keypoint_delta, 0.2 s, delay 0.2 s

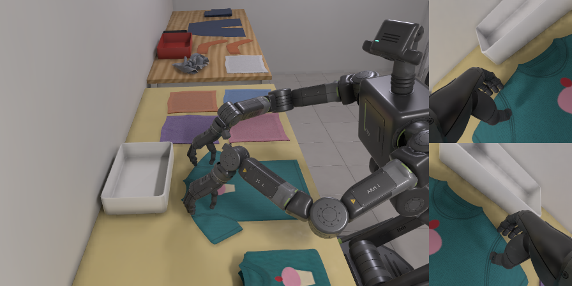R -65 788 1121, 0 100 0, -100 0 -2, 45, tips 15 17 124, 21 77 126, 4 77 125, -12 77 122, -28 80 110. L -60 788 872, 0 100 0, 100 0 2, 45, tips 15 -17 125, 21 -77 125, 4 -77 126, -12 -78 122, -27 -80 109. Base. Camera 823, -1 53 85, 100 3 0

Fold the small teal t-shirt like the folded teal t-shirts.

R501503499504499500495499500t500500500i500500500m500500500r500500500l500500500 L502501499495500501504500501t500500500i500501501r500500500l500500500 B500500500
